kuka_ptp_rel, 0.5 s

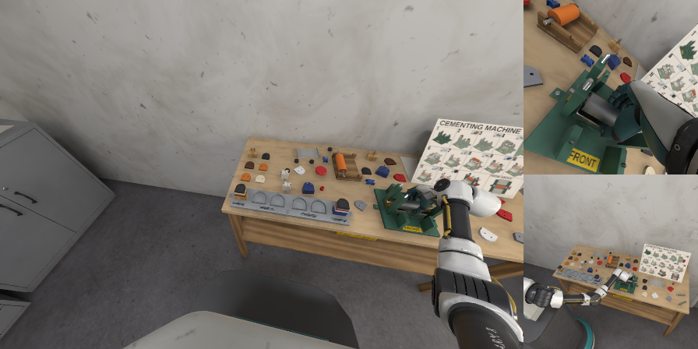R joints 33 35 58 42 -60 -21, 560 -519 58, 0 1 -100, 100 1 0, 50, tips 15 14 124, 21 79 125, 4 79 126, -12 79 122, -27 81 109. Torso joints 388. Base. Camera 76 9 687, 64 13 -76, 19 -98 -1

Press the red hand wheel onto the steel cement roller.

PTP_REL {A1 -0.29, A2 2.97, A3 8.68, A4 0.36, A5 -7.06, A6 5.33}
GRIP(48.5)
